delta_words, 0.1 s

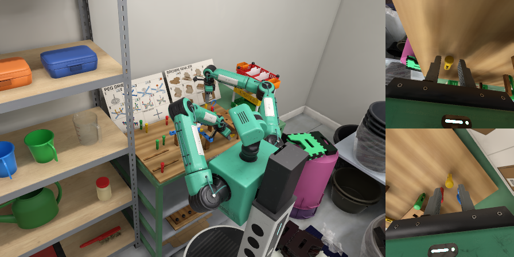R 170 1046 1741, 0 100 0, -5 0 100, 34. L 292 1127 1452, 44 81 38, -64 -1 77, 34. Base. Camera 1166, 4 60 80, 100 -7 0

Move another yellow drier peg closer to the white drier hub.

R up 1 near 1 L right 3 down 5 away 1 tipaway 0 B500500500
